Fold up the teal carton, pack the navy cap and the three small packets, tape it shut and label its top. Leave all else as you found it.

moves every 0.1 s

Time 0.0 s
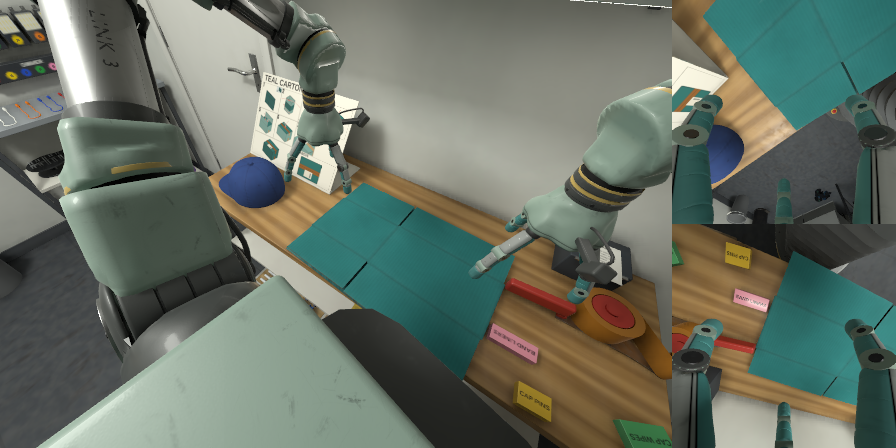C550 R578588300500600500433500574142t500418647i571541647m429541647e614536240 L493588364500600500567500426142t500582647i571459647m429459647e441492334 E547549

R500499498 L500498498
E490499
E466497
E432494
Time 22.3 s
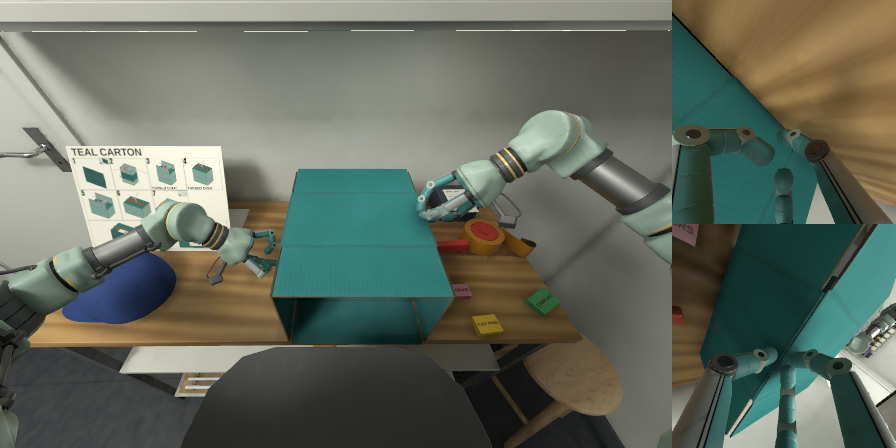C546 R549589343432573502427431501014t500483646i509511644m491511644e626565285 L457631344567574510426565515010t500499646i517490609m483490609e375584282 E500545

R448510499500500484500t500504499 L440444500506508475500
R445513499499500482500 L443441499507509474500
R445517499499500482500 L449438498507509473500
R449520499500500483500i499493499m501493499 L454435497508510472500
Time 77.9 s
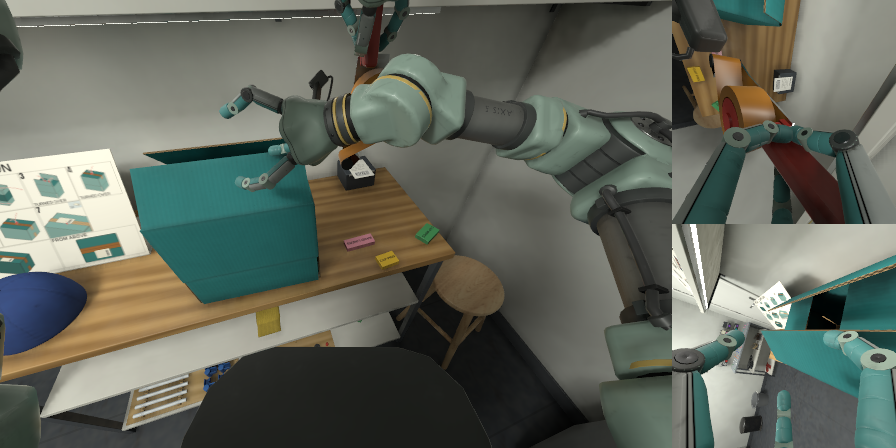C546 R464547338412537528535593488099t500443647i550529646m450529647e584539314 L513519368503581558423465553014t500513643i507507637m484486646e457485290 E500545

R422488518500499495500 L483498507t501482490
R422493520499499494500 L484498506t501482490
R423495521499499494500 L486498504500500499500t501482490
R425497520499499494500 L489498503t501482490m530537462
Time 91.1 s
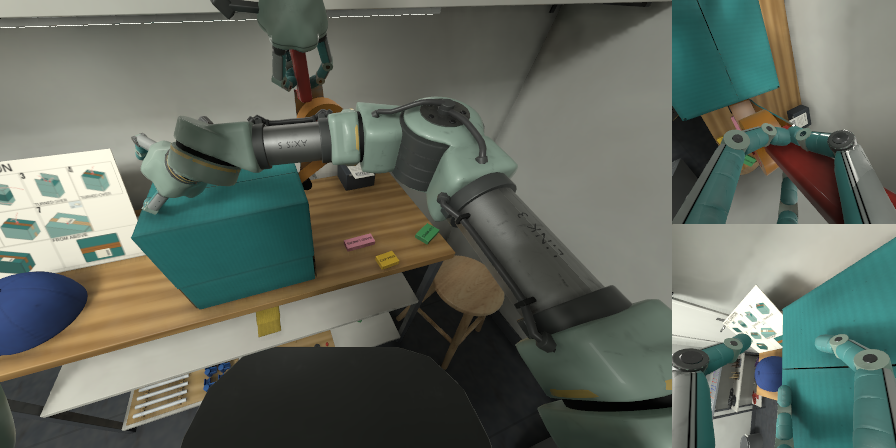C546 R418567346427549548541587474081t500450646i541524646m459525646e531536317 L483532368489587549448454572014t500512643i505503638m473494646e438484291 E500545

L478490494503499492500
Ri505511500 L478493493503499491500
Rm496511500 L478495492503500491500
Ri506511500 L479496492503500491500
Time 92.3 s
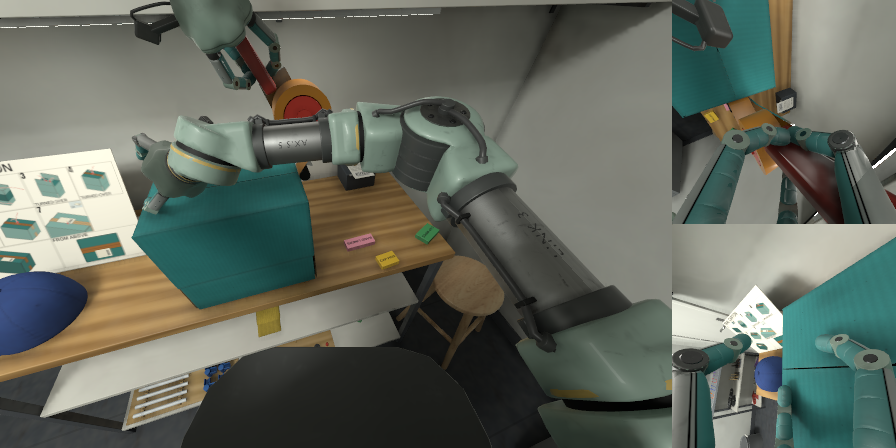C546 R418567346427549548541587473081t500450646i541525647m459525646e531536317 L467529364517580557433466566014t500512643i505503638m473493646e403491283 E500545

Rm493511501 L485499493502499493500e479509492
Rm492511501 L485499494501499494500e481508492
Ri508511500 L486500494501499495500e483508493
Rm490511500 L485499494e485507493
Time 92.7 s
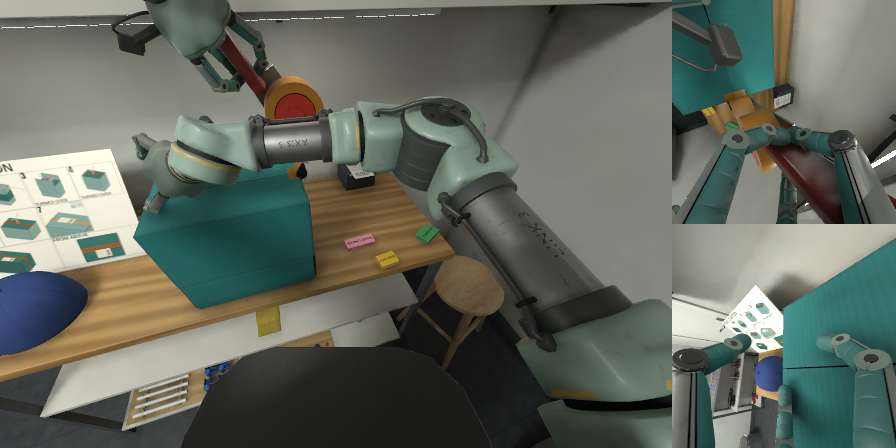C546 R418567346427549548542587474082t500450646i542525647m460525647e531536317 L462529363524577560429472565014t500512643i505503638m474493646e396494281 E500545

L484498493500500498500e487506493
Rm490511500 L481498492
Ri509510500m489511500 L477499491
Ri509510499 L475501491
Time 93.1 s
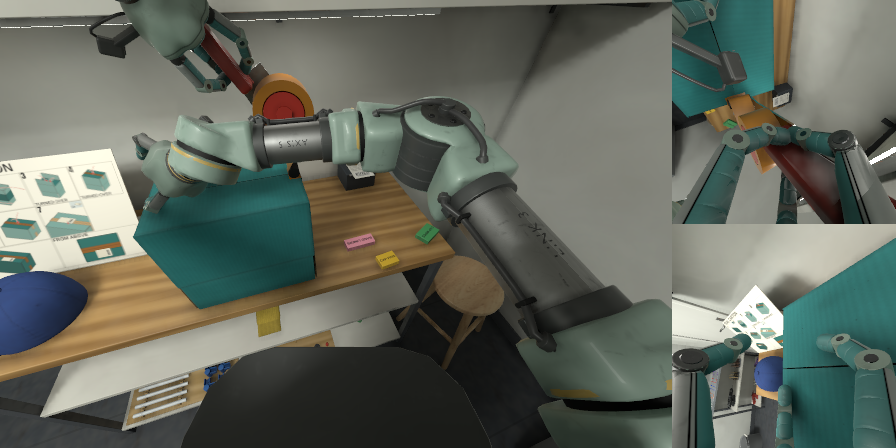C546 R418567346427549548542587474082t500450646i543525647m460525647e531536317 L457528361526575560429473565014t500512643i505503638m475492646e391496278 E500545

Rm488511499 L475502491
L479502493
Rm488511499 L485502495
Ri508510500 L491502496
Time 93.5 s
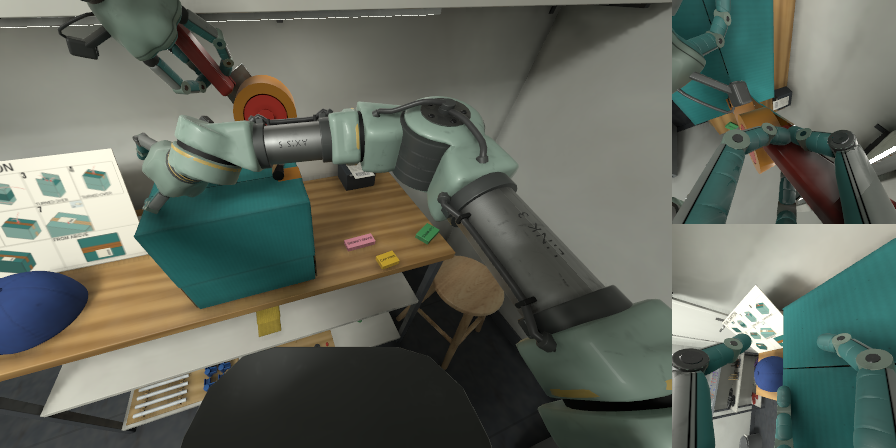C546 R418567346427549548542587474083t500450646i543525646m457524646e531536317 L450528359527575560429473565014t500512643i505504638m475492646e386499274 E500545

hold
hold
Rm490512500
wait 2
R502498496i508509501
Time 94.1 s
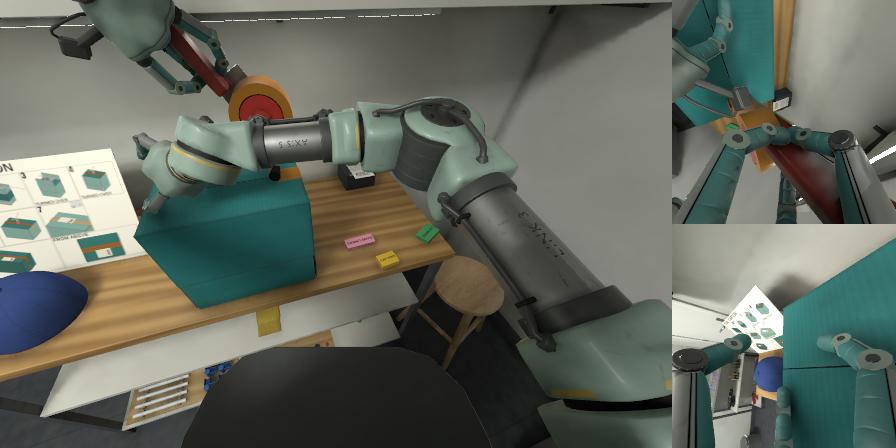C546 R418567346427549548542587473084t500450646i543525646m456525647e531536317 L448528358526575560429473565014t500512643i505504638m475492646e385499274 E500545

R505490490499499499500m491512500
R517486475499496499500
R532485459499493498500i504507499m494509499e531479502
R545485446499489497500i499500499m498504499 L501501498
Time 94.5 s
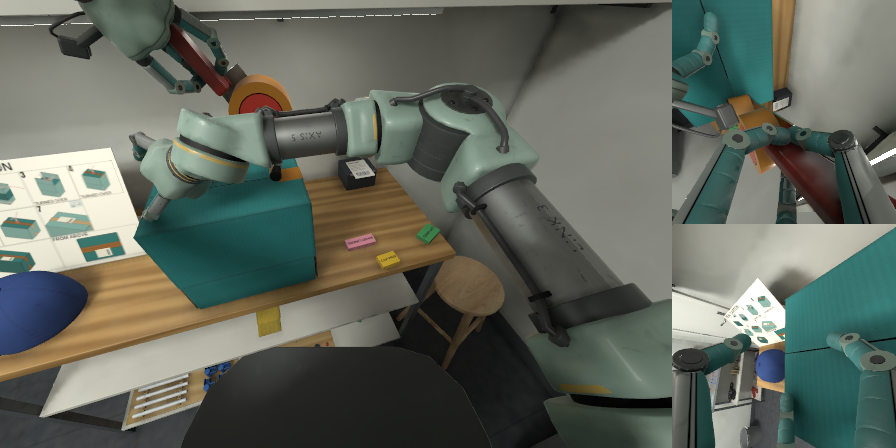C546 R424564338426551544544586474099t500450646i550534647m448535647e536533317 L449528358527575560428474565014t500512643i505504638m475492646e386499273 E500545

R552486439498487497500i494493500m505495500 L500501497
R555488437498486496500i494492500m508491500 L496501495
R556490441498485496500i495494500m507491500 L491502493
R559492455499481496500e563492498 L484502491
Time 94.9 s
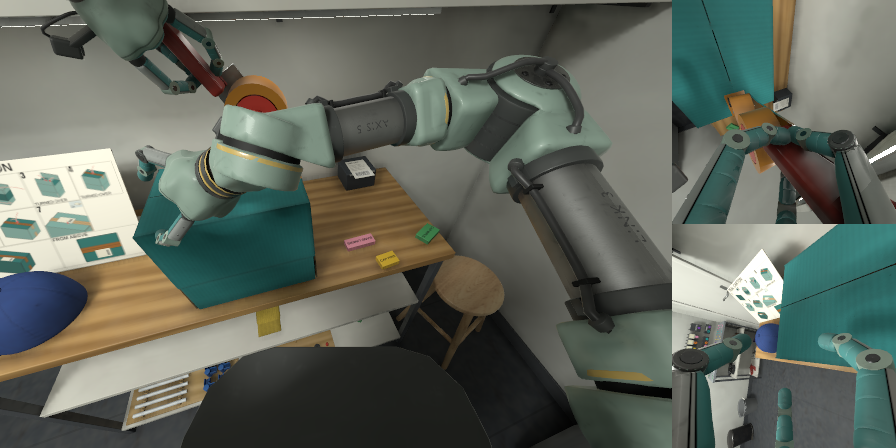C546 R440561319422554532550584480085t500450646i544526647m455527646e551527317 L446528357526575560429473565014t500512643i505504638m475492646e384499272 E500545

R561494472499477497500m502497500e572499496 L480502490
R559496493499476498500 L477502489
R554497509499476499500 L475502489
R548497521499477500500 L473503489
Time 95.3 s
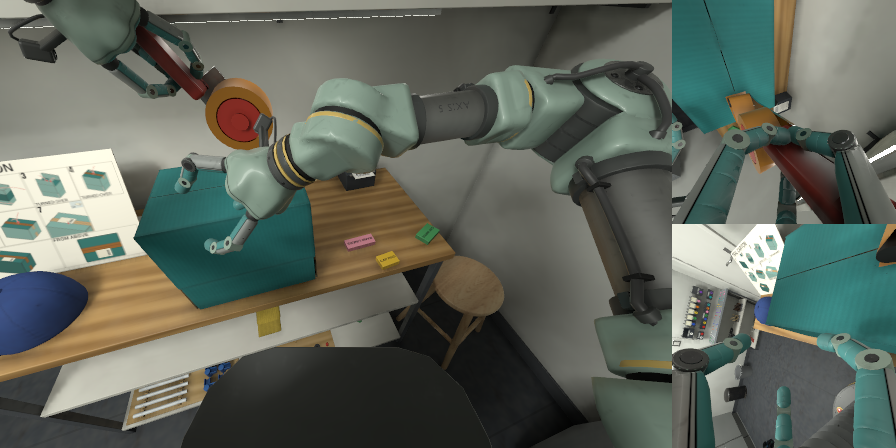C546 R457561316419557512557582492084t500450646i543525647m457525646e572527315 L439528354526575560428473565014t500512643i505504638m475492646e380502268 E500545

R538498535500480501500 L467503488500500501500
R528499547500482502500 L461503486e478523486
R514502560500486501500 L456504485e477526483
R501504569500490501500 L453504484499500500500
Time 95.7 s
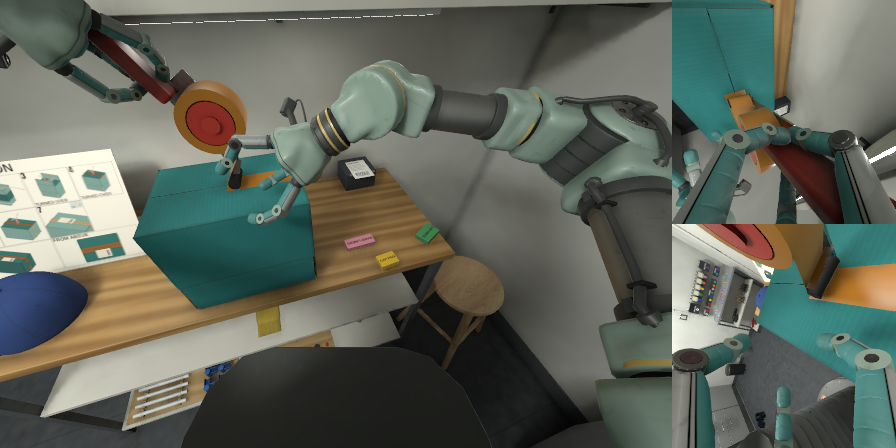C546 R466561331418557497557582502084t500450646i543525647m457525646e582536315 L427528351527575561428473564014t500512643i505504638m475492646e372508263 E500545

R492506573500494501500 L452504484500500499500
R489507571 L451505483500500499500e478531483
R490509559501498501500 L452506483500500499500e480531482
R493512545 L452506482500500498500
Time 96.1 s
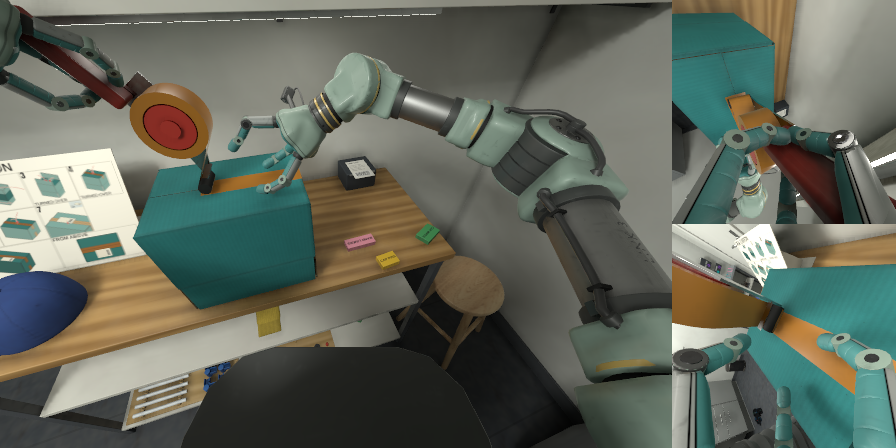C546 R463564352418556493556583504084t500450646i543525647m457525646e572543319 L412529346530573561428476564014t500512643i505504638m474492646e365518256 E500545

R497514529 L453507483500500498500
R499514515 L453507483501500498500e485532485
R500512506500500500500 L453507483501500498500e487530485
R501509502 L453508483501500498500
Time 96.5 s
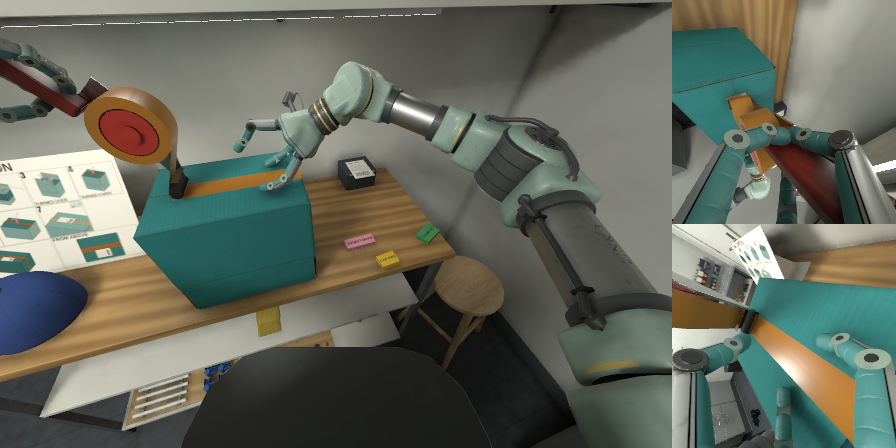C546 R462568358417556493556583505083t500450646i543524646m456524646e567546320 L397531342534570563427478564014t500512643i505504638m474492646e360529250 E500545

R501506500 L456507485500500498500
L462506487500500499500
R500504499i500503500m501503500 L469505490500499497500
Ri500504501m501504501 L476505492500498495500
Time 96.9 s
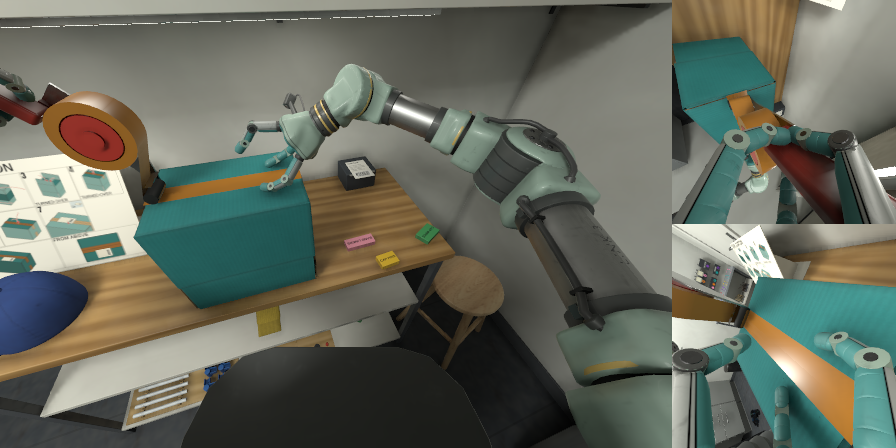C546 R462568358417556493556583505081t500450646i543521646m456522646e566547320 L385532338538567564425481564014t500512643i505503638m474492646e357536246 E500545

Ri500505501 L481507493500495486500
Ri500506501m502506501 L484509492501493478500
Ri501507500 L485511492502491470500
Rm502507500 L486511491502490467500
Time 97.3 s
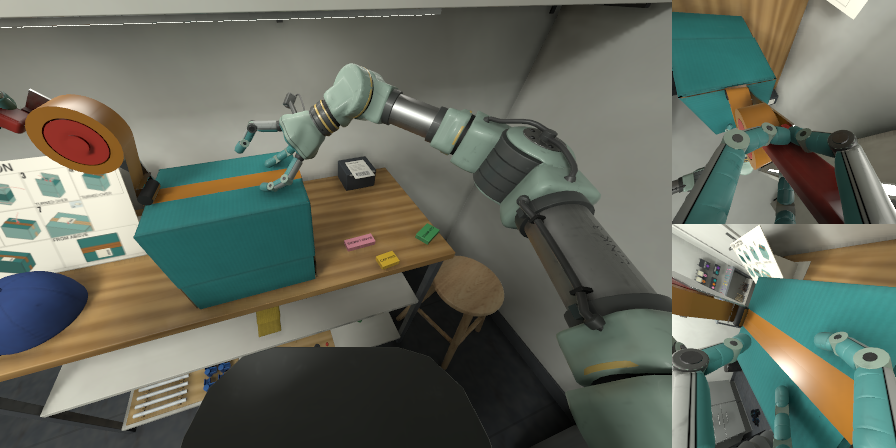C546 R462568358417556493556583505082t500450646i543522646m457522646e566547320 L380535336548556567419500558013t500512643i506504638m477489646e355544242 E500545

Ri501508500 L487510491502490465500
Rm502507500 L488509491502490465500
Ri500508501m502508501 L487507491501491469500t500479484m538525468
Ri500508501 L485505491500492474500m535528469
